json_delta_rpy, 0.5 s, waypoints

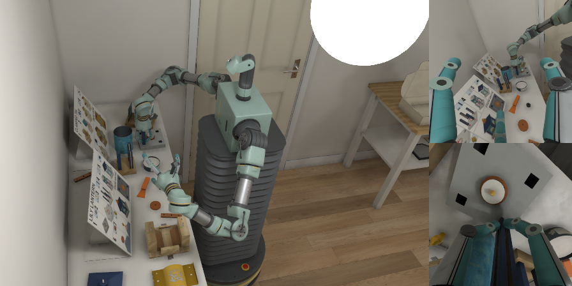R 438 -330 59, 0 -3 -100, -5 100 -3, 11, tips 0 -9 145, 13 7 147, -15 8 146. L 441 204 368, 17 -98 -7, -96 -18 22, 142, tips 0 82 147, 71 -41 147, -71 -41 147. Base. Camera 625 1348 1491, -26 -72 -65, -96 27 9

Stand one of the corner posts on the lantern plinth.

{"right": {"position": {"x": -0.1, "y": 0.3, "z": -0.9}, "rotation": {"roll": 0.1, "pitch": 0.0, "yaw": 0.0}, "grip": 0.13, "thumb": {"thumb_x": 0.0, "thumb_y": -4.3, "thumb_z": 0.3}, "index": {"index_x": 3.8, "index_y": 1.9, "index_z": 0.4}, "middle": {"middle_x": -3.6, "middle_y": 2.1, "middle_z": 0.4}}, "left": {"position": {"x": 0.0, "y": 0.2, "z": 0.0}}}
